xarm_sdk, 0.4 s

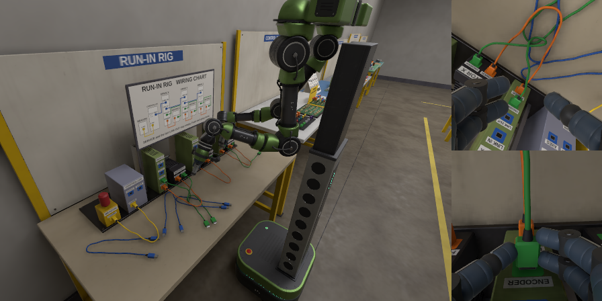R 536 -37 103, 10 2 -100, -7 100 2, 16, tips 0 -16 145, 12 17 146, -12 16 146. L 344 450 243, 41 -7 -91, -41 87 -26, 31, tips 0 24 145, 12 -23 147, -12 -23 146. Base. Camera -258 1066 843, 50 -71 -50, -80 -60 5
right.set_servo_cartesian([535.8, -37.5, 103.3, 179.0, 5.6, -176.3])
right.set_gripper_position(105)
right.move_thumb(0.0, -16.3, 144.6)
right.move_index(11.5, 16.5, 146.0)
right.move_middle(-11.5, 16.3, 146.3)
left.set_servo_cartesian([344.4, 450.0, 243.0, -164.1, 19.3, -149.4])
left.set_gripper_position(206)
left.move_thumb(0.0, 24.3, 145.1)
left.move_index(11.5, -23.3, 146.8)
left.move_middle(-11.5, -23.4, 146.4)
base.move(0.0, 0.0, 0.0)

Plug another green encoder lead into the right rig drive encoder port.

right.set_servo_cartesian([549.0, -38.1, 104.0, 179.0, 6.1, -176.5])
right.set_gripper_position(3)
right.move_thumb(0.0, -2.3, 139.4)
right.move_index(11.5, 3.9, 141.7)
right.move_middle(-11.5, 3.6, 141.7)
left.set_servo_cartesian([344.9, 449.9, 242.8, -164.2, 19.3, -149.5])
left.set_gripper_position(204)
left.move_thumb(0.0, 24.3, 145.0)
left.move_index(11.5, -23.4, 146.8)
left.move_middle(-11.5, -23.5, 146.4)
base.move(0.1, 0.0, 0.0)
